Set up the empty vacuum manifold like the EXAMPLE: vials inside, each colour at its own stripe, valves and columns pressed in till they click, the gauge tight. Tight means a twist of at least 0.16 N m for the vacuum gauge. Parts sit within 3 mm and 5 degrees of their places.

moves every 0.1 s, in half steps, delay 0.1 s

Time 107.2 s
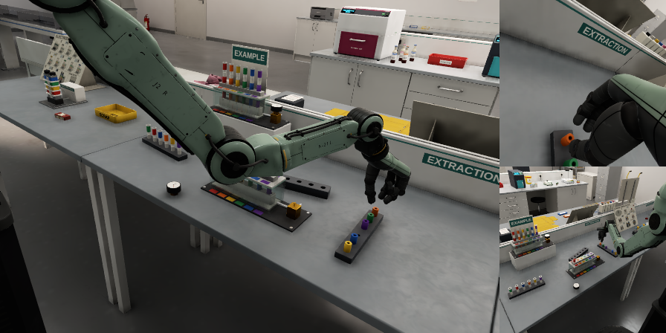C528 R595631458499600500595501532023t519535648i531577650m508577650r487548580e489581410

hold
hold
hold
R498506502
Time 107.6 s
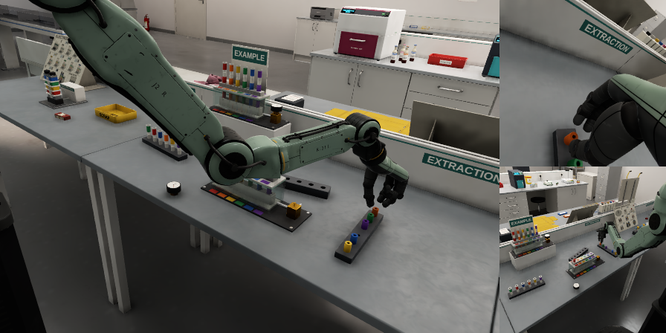C528 R594633458500600500595500532023t519535648i531577650m508577650r487548580e488581410

R498514500
R498524500
R500530500t500501500i500498500m500499500
R500524500t500504500i500494500m500496500
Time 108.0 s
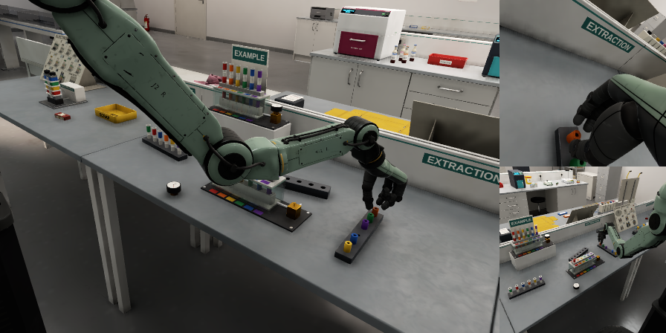C528 R594636458500600500595500532023t519535648i531577650m508577650r487548580e488581410

R500514500m500496500
Rt500504500i500494499m500496500
Rt500503500i500494500m500496500
Rt500503500i500495500m500496500
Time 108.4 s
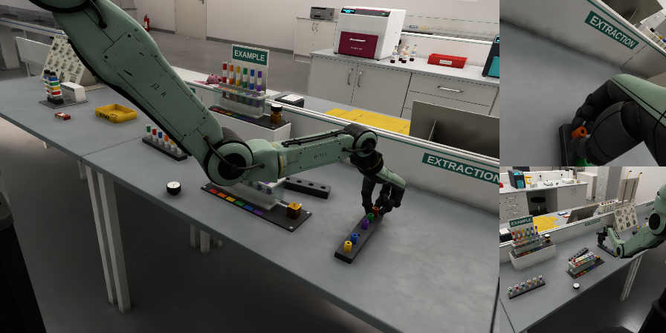C528 R594640458500600500595500533013t520539648i531571650m508573650r487548580e488581410

Rt500504500i500495500m500495500
R500496500t500503499i499498499m500499499
R500488500t501511496i498495497m500496497r500501497
R500476500t502519493i498491496m500492496r500500496
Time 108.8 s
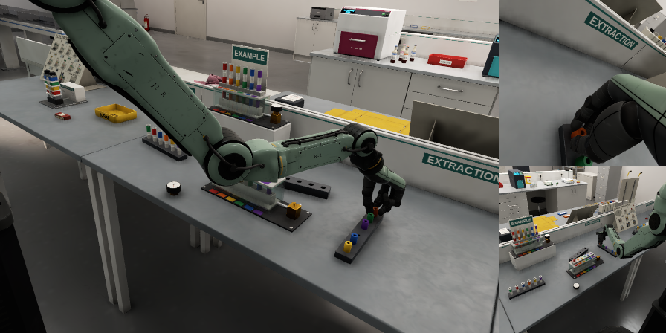C528 R594639458500600500595500532008t520541649i531566650m508570650r487548580e488581410

R498468500t502521493i498489496m499490496
R489458502498496500500t502519493r500500497
R478452508498492500500i497489496r500500497
R458446516500490500500r500500497
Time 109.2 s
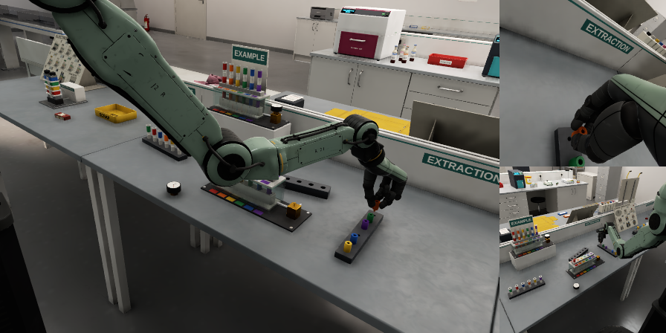C528 R593632458501600500594500534004t520544648i531566650m507569649r487548576e487582410

R436444521500486500500r500500497
R417448525500484500500t501518494r500501497
R408452528500486500500
R404458531500486502500r500501497
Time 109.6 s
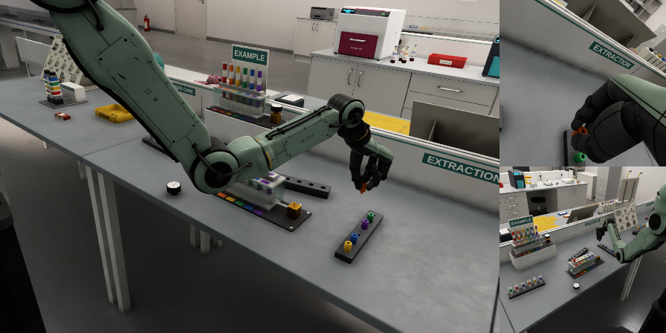C528 R580620463502600500591498542004t520545647i531567650m507569649r487549571e479587409

R401464532502484502500
R401468532502484502500
R399470532500486502500t501518493r500502499
R399474532500486502500
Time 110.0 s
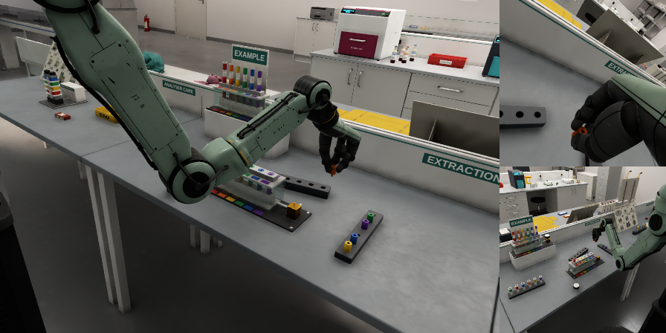C528 R559612469503600501585497552004t520544648i531566650m507569649r487550569e468593409

R399476534500486502500
R397478534502486502500
R397480534502486500500
R397482532500484500500
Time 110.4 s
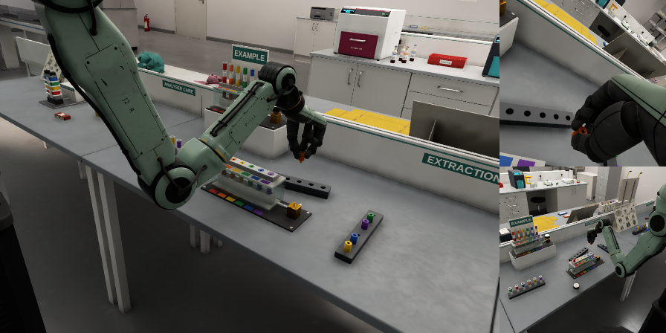C528 R536606477503600502580496561004t520544648i531566650m507569649r487552568e457596408

R395484533500484502500
R397488534502484502500
R397492534502484502500
R399496532500484502500
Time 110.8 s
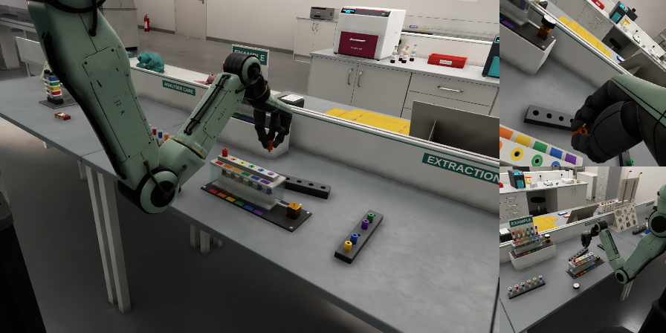C528 R514602484504600503572495569004t520544648i531566650m507569649r487552568e448599406

R408502530500484500500
R428514524502484500500
R447524518502486502500t500518493m500490495r500500499
R472528508
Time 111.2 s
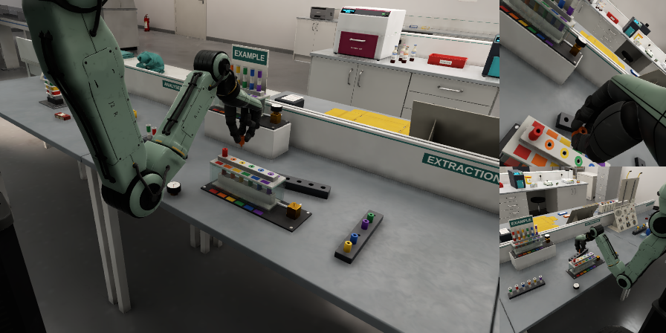C528 R494603490505600503563494577004t520544648i531566650m507569649r487552568e441600404

R491526502
R500516500
hold
R500500500500498500500
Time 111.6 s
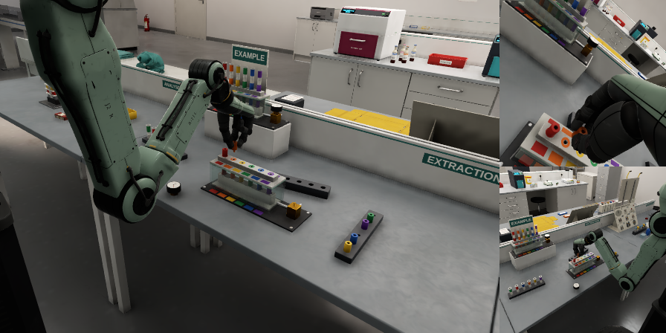C528 R490608491503600504561495579004t519544648i531566650m507569649r487552567e439601401

hold
hold
R500512500504500503500
R500524500505500503500
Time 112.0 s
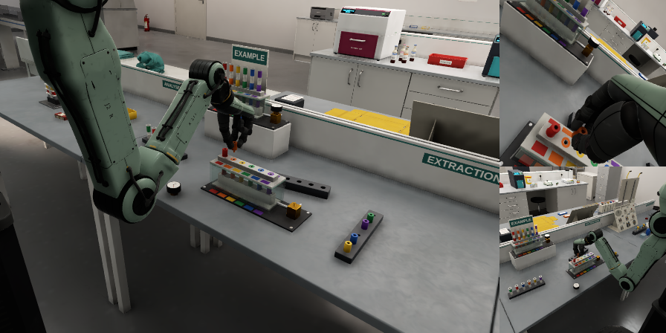C528 R490608491503600504560495580004t519544648i531566650m507569649r487552567e439601401

R500524500
R498516500
R498512500
R500512500
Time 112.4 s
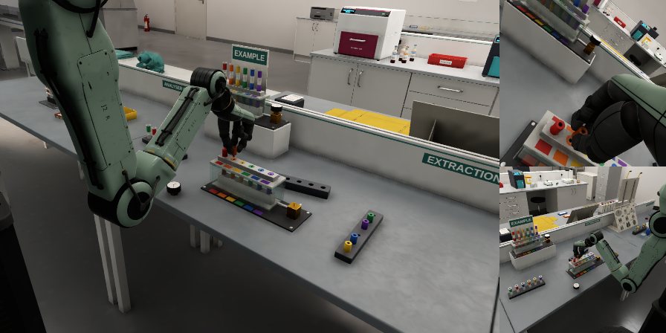C528 R490612491502600506560494580004t519544648i531566650m507569649r487552567e437601398

R500512500
R500514500
R500516500
R500520500
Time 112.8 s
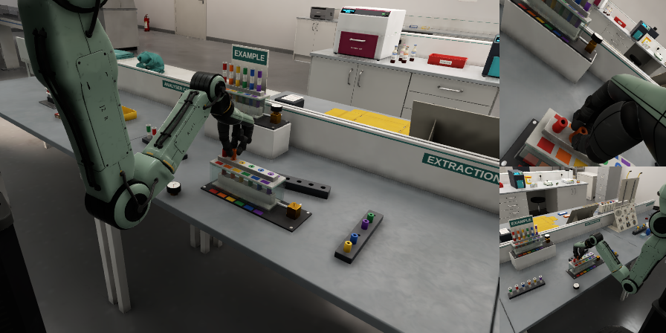C528 R490615491502600506560494580004t519544647i531566650m507569649r487552567e437602396

R500524500t500518494
R500528500
R500530500t502519493m500491496
R502530500
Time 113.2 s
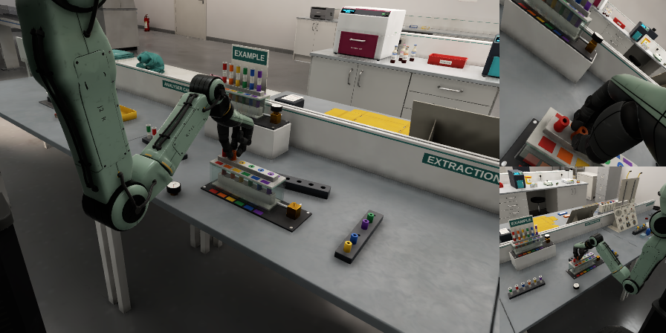C528 R490616491502600507560493580004t519544648i531566650m507569649r487552567e436602395

hold
hold
hold
R500516500t501510497i499495498m500496498
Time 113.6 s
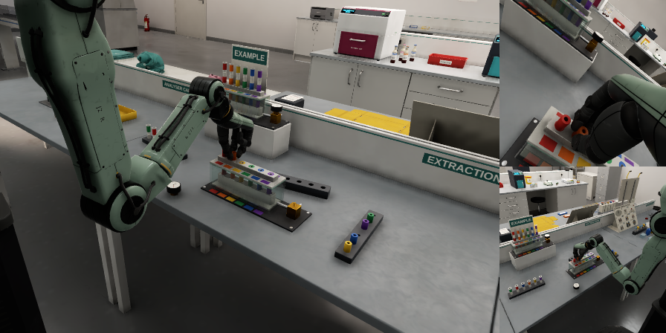C528 R490617491503600507560492580004t519544647i530565649m507569648r487552567e436602395

R500508500t500501500i500500501m500500501
R502506500t500499500i500501500m500501500
R500504500
R500502500t500500499m500501500
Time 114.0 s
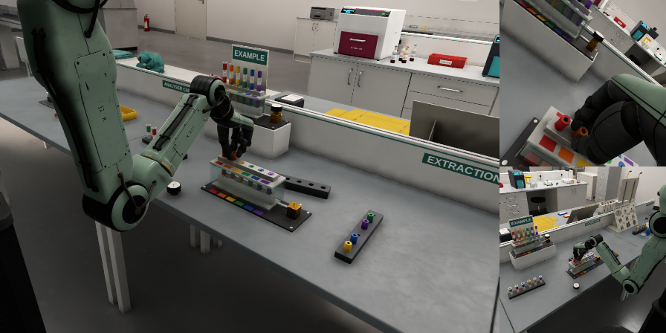C528 R490617491502600507560493580007t519542648i531566650m507569649r487552567e436602395

R500498500t500499500i500501500m500501500
R500490500t500495500i500506500m500505500r500500501
R500480500t500493501i500511500m501508501r500498506
R500468500i500510500m501507501r500497508
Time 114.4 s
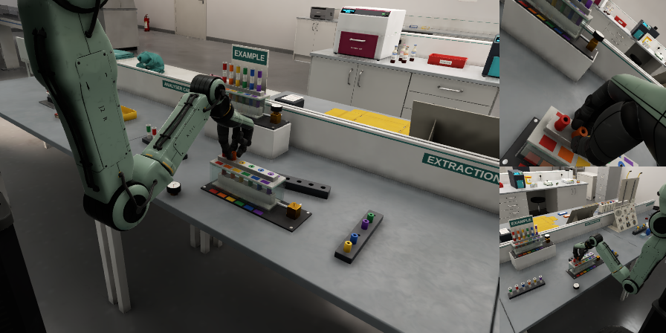C528 R490616491502600506560494580011t519540648i531569650m507572649r487552567e436602396

R502462498500502500500t500498501i500505500m501503501r500497508
R512464490500510500500m500500501r500499506
R525470477500518500500i500499500m500499500r500500504
R546480457498524502500
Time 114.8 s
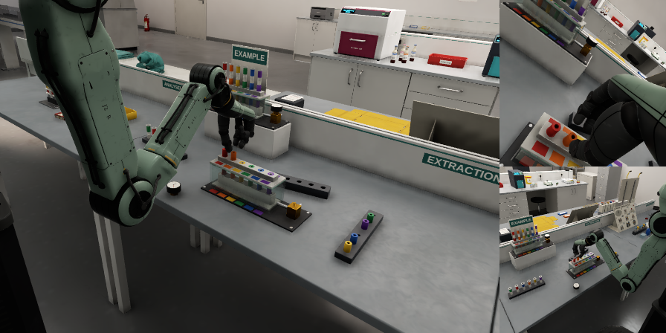C528 R491608490502600506563494577024t519535649i531578650m508578650r487548577e438601399

R564488438498528502500
R572496431498528500500r500500501
R572502429498528500500
R572506429498526502500
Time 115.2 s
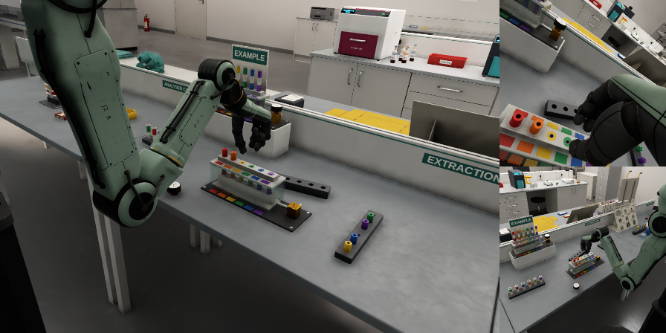C528 R504605478503600505577495564023t519535649i531577650m508577650r487548579e440601398

R574508430496526501500
R574512430496526499500
R572514431498524500500
R572516431498524500500
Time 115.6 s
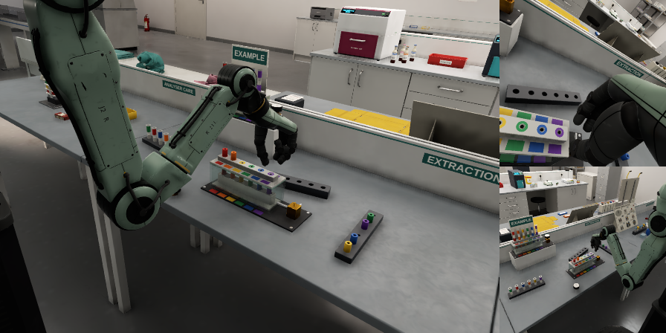C528 R520607462502600503588497547023t519535649i531577650m508577650r487548580e442601396

R574516432498524500500
R572520431498524500500
R572522431498524500500
R572524431496524499500
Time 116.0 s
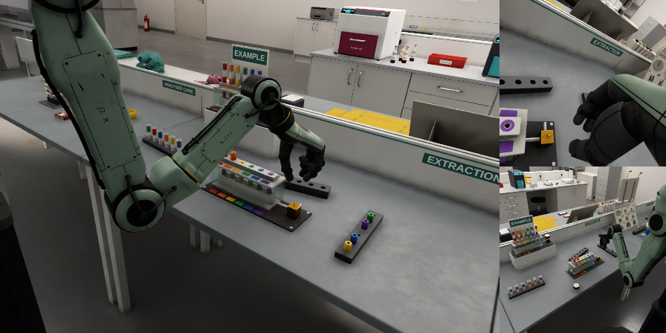C528 R536611447501600503595498530023t519535649i531577650m508577650r487548580e445601395

R572526431496526499500
R569530433498526500500
R569534435498526500500
R564542440498526500500
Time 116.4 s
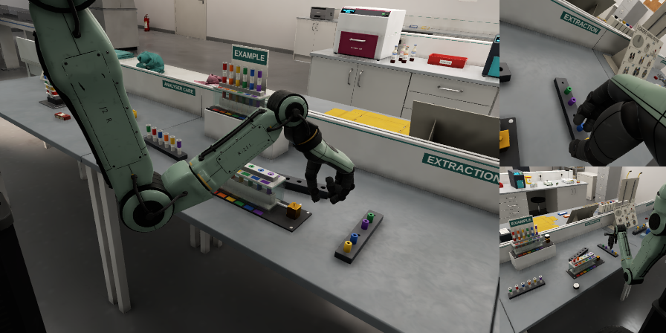C528 R551616431500600501599499512023t519535649i531577650m508577650r487548580e451600394

R556546446498524500500
R541548462498522500500
R523548478498518498500
R510540490498510498500
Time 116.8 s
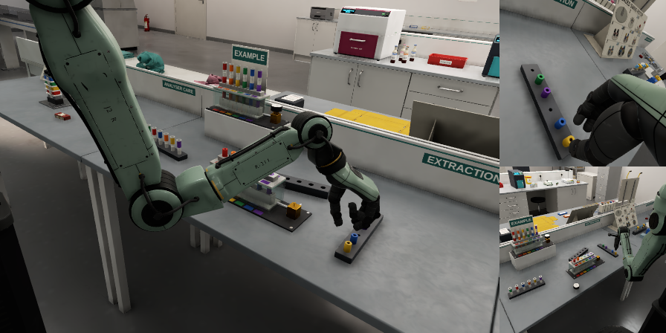C528 R563626420499600501600501493023t519535649i531577650m508577650r487548580e456599394

R502530498
R500516500
hold
hold
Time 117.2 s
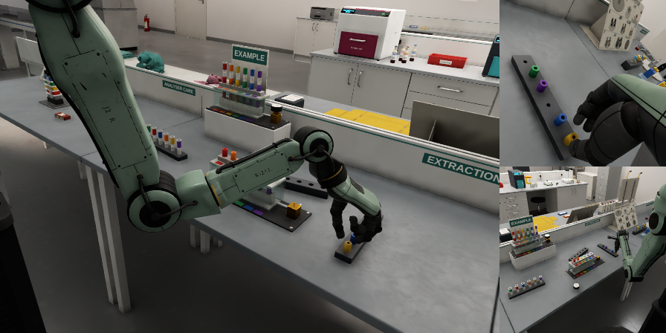C528 R565633418500600500599500489023t519535649i531577650m508577650r487548580e455599393

hold
R498508500
R496516499
R496524499
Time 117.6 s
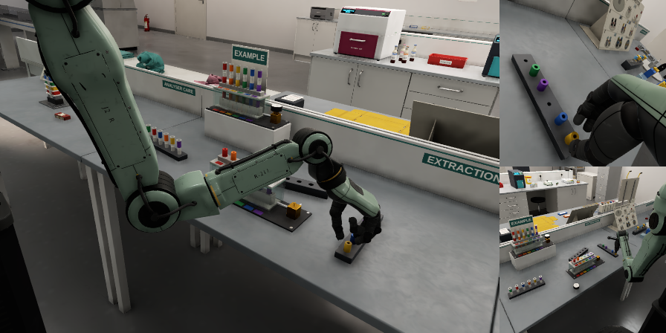C528 R564634418500600500599500489023t519535649i531577650m508577650r487548580e454599393

R498528500t500502500i500499500m500499500
R500524500t500505500i500496500m500495500
R500516500t500505500i500496500
Rt500505500i500495500m500495500
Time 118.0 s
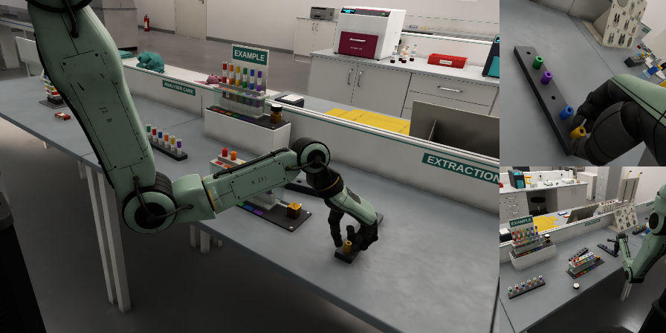C528 R564639418500600500599500489017t519538649i531575650m508574650r487548580e453600393

Rt500505500i500495500m500495500
Rt500505500i500495500m500495500
Rt500500499i500495500m500499500
R500494502t501508497i499497498m500497498r500500499
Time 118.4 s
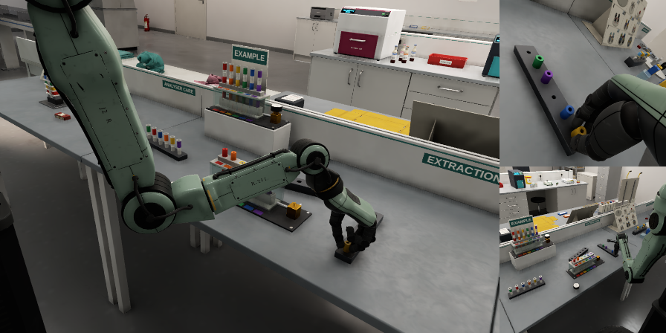C528 R564640418500600500599500489009t519542649i531570650m508570650r487548580e453600393

R500488502t502517494i498494497m500493496r500500496
R500478500t502520493i498493497m499491496
R500468500t502518494i498491497r500500496
R494458507500494500500m499491496r500500497
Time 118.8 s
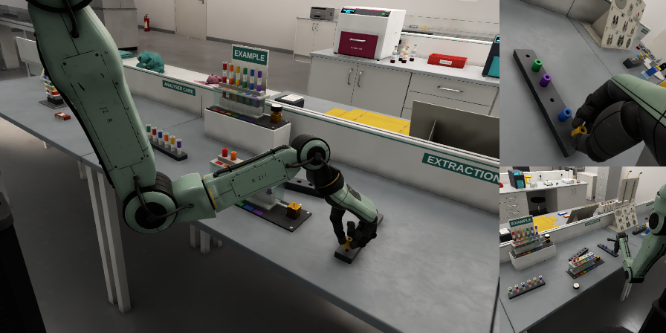C528 R564636418500600500599500489005t520545648i531570650m508570649r487549576e453600393

R487450516500486500500r500500497
R469444530500480500500t502518493i498489496m500491495r500500497
R453440547500476500500t502519493m500490495r500501497
R441442559500472500500r500501497
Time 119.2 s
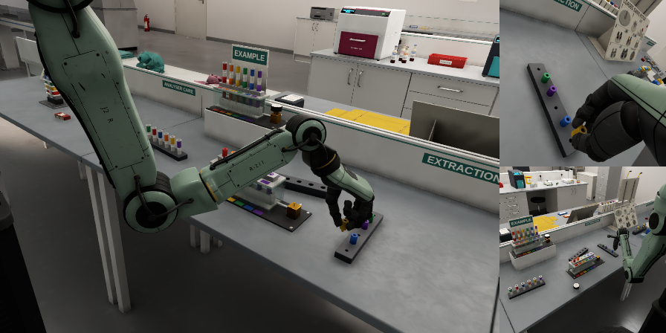C528 R559624423501600500600499501005t519546648i531570650m508569649r487549572e453600393

R433448568500470500500r500501497
R428456571500472500500
R428462573502472500500r500501498
R428466573502472500500
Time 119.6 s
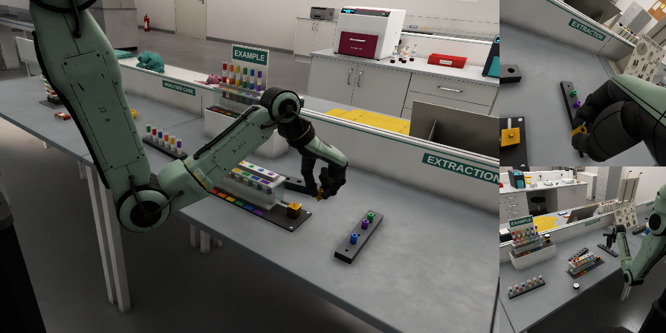C528 R544613438503600500598497522005t519546648i531570650m508569649r487550569e448600394

R425468574500472500500
R423472576500472500500
R425474576502472502500
R425478576502470502500
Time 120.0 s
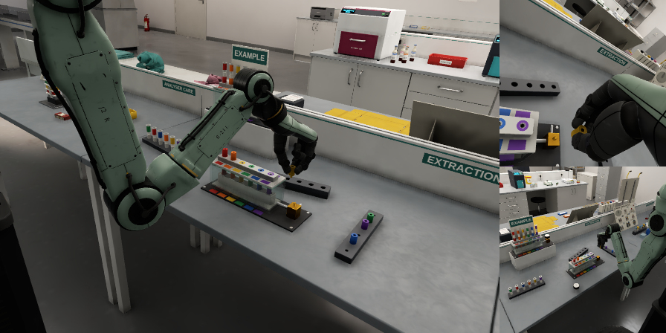C528 R528606455504600500591496542005t519546648i531570650m508569649r487551568e445601396

R424482578502470500500
R422484580502470500500
R422488578502468500500
R427496575504468501500
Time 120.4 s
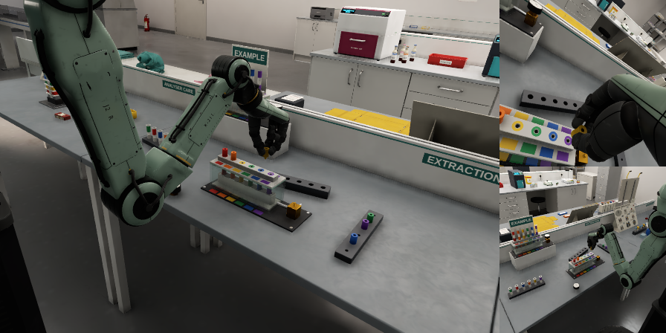C528 R511602472504600502579496562005t519546648i531570650m508569649r487551568e443601399

R433504568504468503500
R451514549502472502500
R471522531502478500500
R487526514502488502500
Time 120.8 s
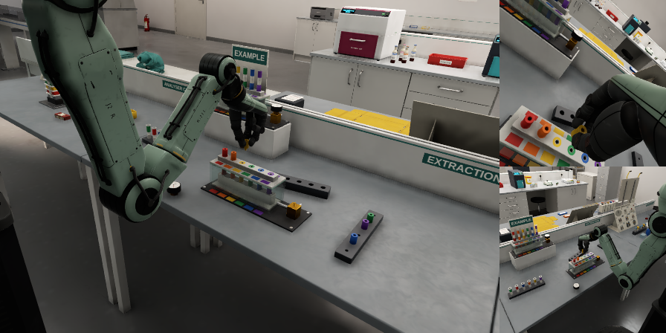C528 R498604485504600503563495577005t519546648i531570650m508569649r487551568e442601401

R495526503
R500516500
hold
hold
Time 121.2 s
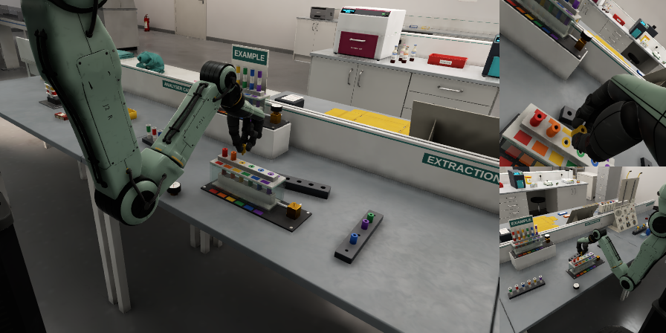C528 R497608486503600504561495579005t519546648i531570650m508569649r487551568e440601399

R498514498502500498500
R498524498
R498522498500500498500
R500516500
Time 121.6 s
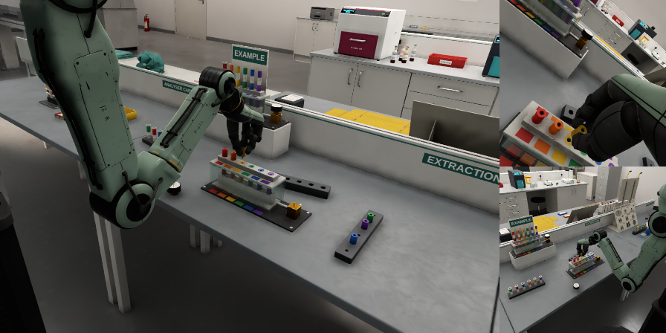C528 R497611486503600505561494579005t519546648i531570650m508569649r487551568e439601397

R500514500
R500512500
R500512500
R500512500t501518494i498489496r499501500
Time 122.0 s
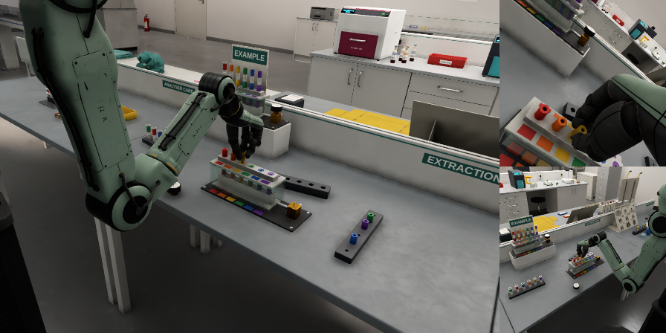C528 R497614486504600505561494579005t519546648i531570650m508569649r487551568e437602395

R500516500
R500520500
R500524500
R500528500
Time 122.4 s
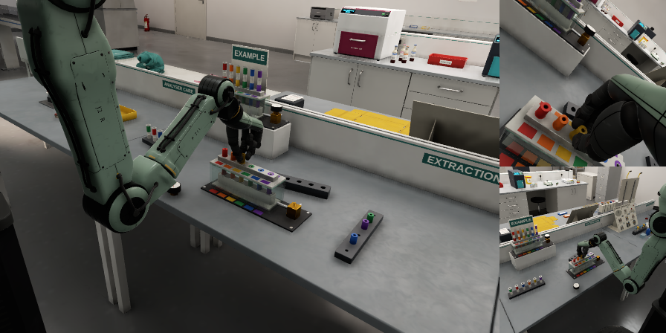C528 R497615485504600505561493579004t519545648i531569649m508569649r486552567e437602394

R500532500t503520492i498491497
R500530502
R500528500
hold
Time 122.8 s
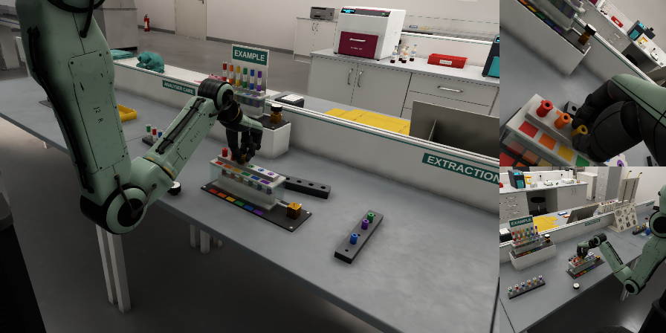C528 R497617485505600506560492579004t518545647i531569649m508569649r486552568e436602394

hold
R500516502t502510497i499495498m500495498
R500508500t500500501i500499500m500499500
R500506500t500499500i500501500m500501500
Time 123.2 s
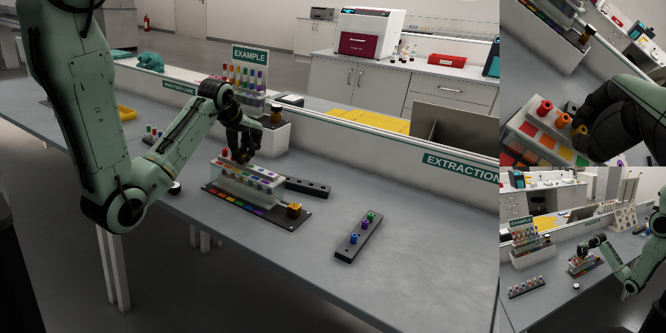C528 R497617485505600505561493579005t519545648i531569649m508569649r486552568e436602394

R500506500
R498504500t500500499i500501500m500501500
R500498500i500502500m500502500
R500490500t500495500i500505500m500506500r500500501
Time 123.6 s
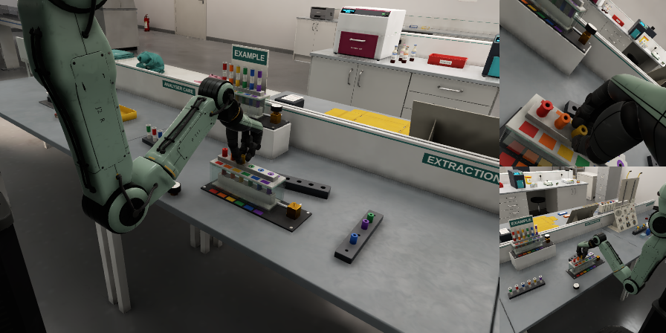C528 R497617485504600505561494579009t518543648i532571650m508570649r486552568e436602394

R500482500t501493501i499507500m500508501r500498505
R500468500m500505501r501497508
R502460498i500502501r501497508
R522460492500506500500r500499506
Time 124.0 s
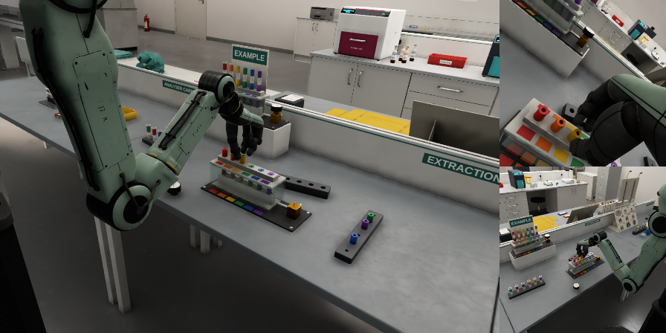C528 R497611485504600505561494579022t519536648i531578650m508577649r486549574e437602396

R544470485498514502500t500499500i500499500r500500504
R570480476498518502500
R589490466498518502500
R596498463500516500500
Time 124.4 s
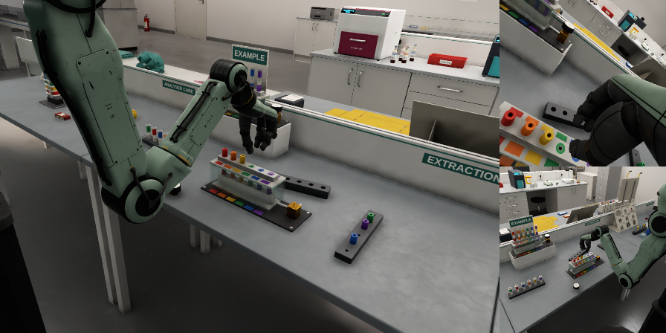C528 R509606481504600504569495573023t519535648i531577650m508577650r487548579e443600401

R598504463500516500500
R598510463498516500500
R600512464498516500500
R598514463498516500500
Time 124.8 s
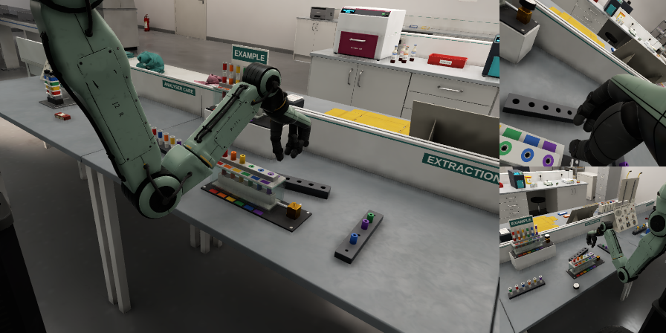C528 R531607473503600503577496564023t519535648i531577650m508577650r487548579e452599403

R596516463498516500500
R596518463498516500500
R595522465498516500500
R597524465500516498500
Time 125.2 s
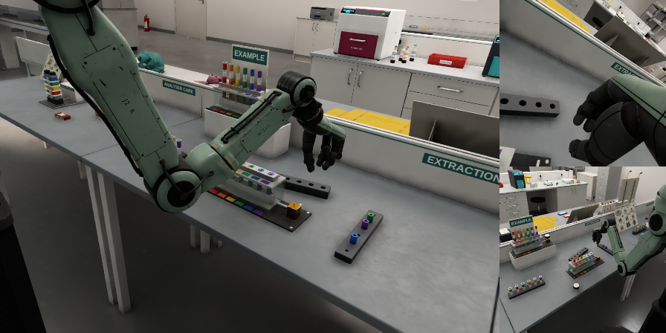C528 R552611464501600501584498554023t519535648i531577650m508577650r487548579e462595405

R595528465500516498500
R593532464498516500500
R591536466498516500500
R584542471500516498500
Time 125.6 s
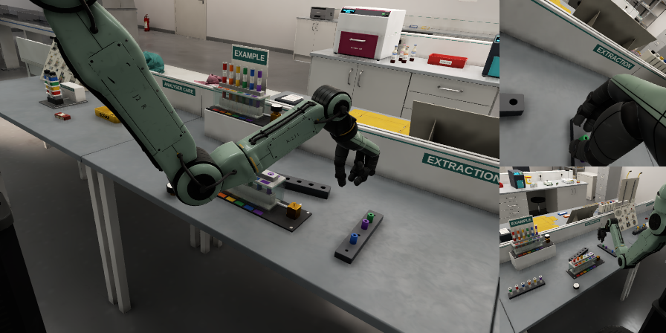C528 R573617456500600500590500544023t519535648i531577650m508577650r487548579e473591406

R573548474500514498500
R551550480498512498500
R531548488498512498500
R513540497
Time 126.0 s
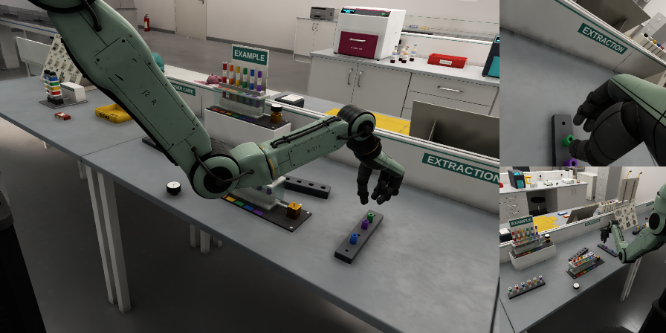C528 R587627451499600500594501534023t519535648i531577650m508577650r487548579e482586406

R502530500
R498518502
hold
hold
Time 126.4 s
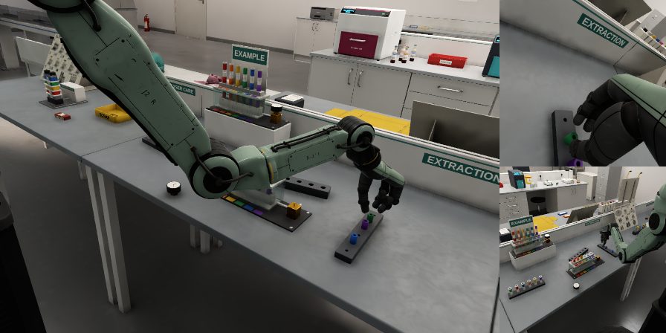C528 R588633450500600500595500532023t519535648i531577650m508577650r487548579e482586406

hold
R498506500
R498514500
R498526498
R498530500t500501500i500499500m500499500
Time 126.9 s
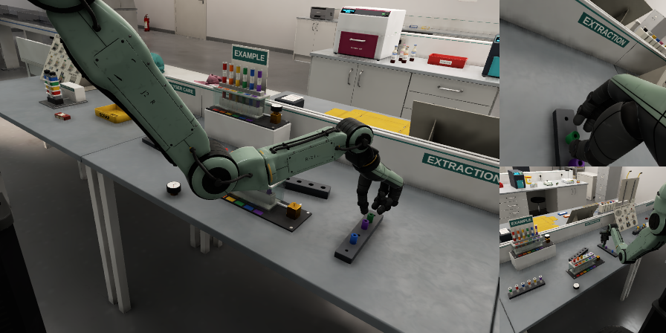C528 R588634450500600500595500532023t519535648i531577650m508577650r487548579e481587405

R500524500t500504500i500495500m500496500
R500514500m500496500
Rt500504500i500495500m500496500
Rt500504500i500495500m500496500
